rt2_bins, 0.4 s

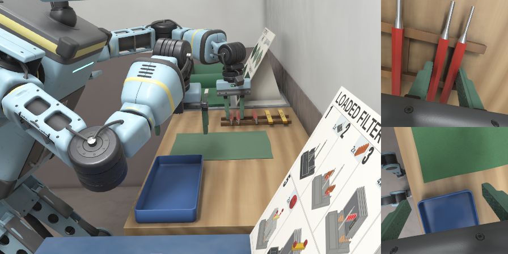R 449 -111 99, -1 35 -94, 100 0 -1, 110. L 577 294 23, 1 0 -100, -100 -2 -1, 36. Base. Camera 598 -1193 413, -11 96 -27, 99 10 -6

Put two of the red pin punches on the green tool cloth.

0 128 128 128 128 128 128 0 128 128 128 127 129 128 255 128 128 128
